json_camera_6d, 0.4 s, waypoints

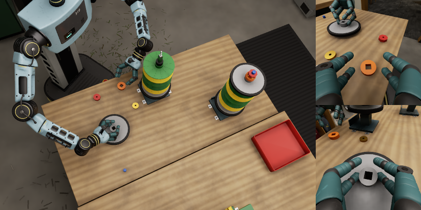R -226 113 1593, 56 -38 73, 71 68 -19, 21, tips 19 -20 129, 19 17 129, -19 26 131, -19 -26 131. L -188 -143 1679, -54 82 17, -81 -56 14, 58, tips 19 37 131, 19 -37 131, -19 -37 131, -19 37 131. Base. Camera 1589, 8 -36 -93
{"right": {"position": [-0.226, 0.113, 1.593], "rotation": [0.422, -0.632, -0.650, 0.711, 0.675, -0.195], "gripper": 0.021, "thumb": [0.019, -0.020, 0.129], "index": [0.019, 0.017, 0.129], "middle": [-0.019, 0.026, 0.131], "ring": [-0.019, -0.026, 0.131]}, "left": {"position": [-0.188, -0.143, 1.679], "rotation": [-0.213, 0.057, -0.975, -0.813, -0.564, 0.144], "gripper": 0.058, "thumb": [0.019, 0.037, 0.131], "index": [0.019, -0.037, 0.131], "middle": [-0.019, -0.037, 0.131], "ring": [-0.019, 0.037, 0.131]}, "base": [0.000, 0.000, 0.000]}

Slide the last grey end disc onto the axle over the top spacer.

{"right": {"position": [-0.200, 0.061, 1.517], "rotation": [0.405, -0.649, -0.644, 0.746, 0.642, -0.178], "gripper": 0.021, "thumb": [0.019, -0.020, 0.129], "index": [0.019, 0.017, 0.128], "middle": [-0.019, 0.017, 0.129], "ring": [-0.019, -0.017, 0.128]}, "left": {"position": [-0.188, -0.143, 1.679], "rotation": [-0.213, 0.056, -0.976, -0.813, -0.564, 0.145], "gripper": 0.058, "thumb": [0.019, 0.037, 0.131], "index": [0.019, -0.038, 0.131], "middle": [-0.019, -0.037, 0.131], "ring": [-0.019, 0.037, 0.131]}, "base": [0.000, 0.000, 0.000]}
